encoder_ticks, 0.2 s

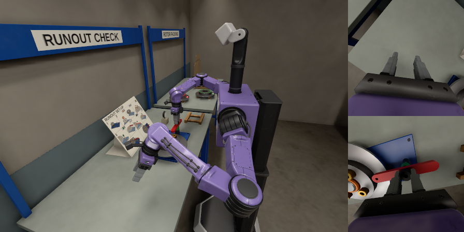R joints 100 55 79 125 61 102 48, 405 -167 976, 0 0 -100, -18 -98 0, 27. L joints 152 105 39 131 29 106 17, 448 424 1036, 47 18 -87, 37 -93 1, 44. Torso joints 772. Base. Camera 160 901 1551, 22 -87 -43, -97 -22 -4
3184,2677,2949,3469,2745,3207,2592,27,3779,3248,2491,3537,2380,3254,2239,44,772,0,0,2048

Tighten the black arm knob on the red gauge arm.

3152,2680,2982,3466,2729,3227,2955,19,3779,3248,2491,3537,2380,3254,2239,44,772,0,0,2048
